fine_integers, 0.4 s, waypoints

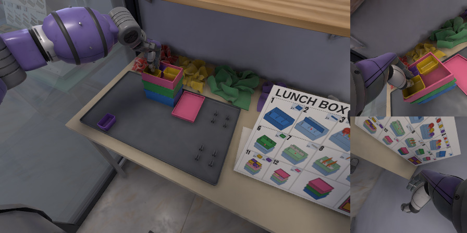R 261 -273 281, -79 -26 -55, 60 -48 -64, 46, tips 15 16 124, 21 78 125, 4 78 125, -12 79 122. L 593 322 154, -1 2 -100, -100 1 1, 1, tips 14 -37 125, 24 -52 126, 7 -53 125, -11 -43 56. Base. Head 24 54. Camera 136 30 566, 54 24 -81, 41 -91 0
26052,-27254,28134,-21195,-14335,13157,4631,1512,1637,12382,2097,7765,12540,407,7770,12505,-1242,7857,12176,59283,32157,15441,-22061,22250,333,74,1446,-3673,12472,2431,-5225,12627,668,-5268,12538,-1077,-4289,5564,0,0,0,4188,9429

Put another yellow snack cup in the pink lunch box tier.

26069,-27269,28122,-21194,-14334,13158,4605,1505,1668,12435,2094,7784,12541,404,7764,12509,-1247,7871,12170,59252,32211,15410,-22063,22291,352,1763,1440,-3050,12374,2414,-6376,12444,656,-6395,12495,-1077,-4189,6014,5,-5,1,4188,9419
